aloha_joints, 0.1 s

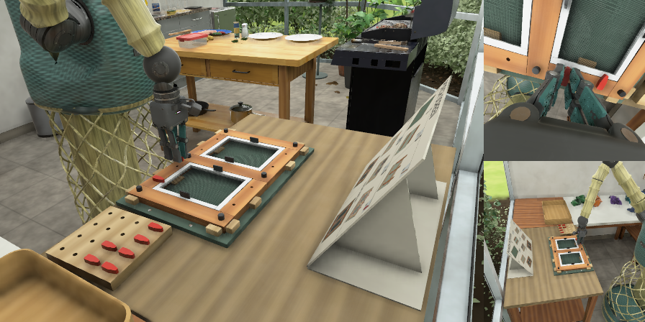R joints 143 21 1 126 -50 -23 38, 575 -305 72, -1 0 -100, -3 -100 0, 13. Torso joints 681. Base. Camera 1162 -937 493, -46 75 -48, 87 49 -5
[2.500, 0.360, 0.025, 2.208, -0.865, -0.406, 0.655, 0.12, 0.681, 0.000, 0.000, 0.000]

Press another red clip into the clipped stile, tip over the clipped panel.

[2.484, 0.353, 0.022, 2.203, -0.868, -0.392, 0.659, 0.00, 0.681, 0.000, 0.000, 0.000]
